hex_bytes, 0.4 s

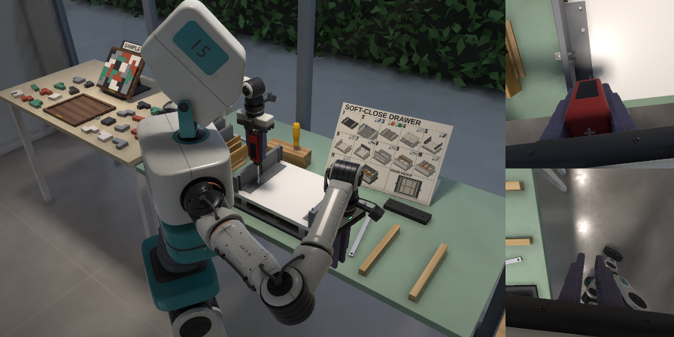R 181 813 790, -1 100 0, -76 0 -65, 18. L -16 843 1345, 1 100 0, 79 -1 -61, 42. Base. Camera 1027, -2 56 83, 100 4 0

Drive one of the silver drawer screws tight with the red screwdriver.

800800800800800800DC58067FF7808178047B8C03800800800
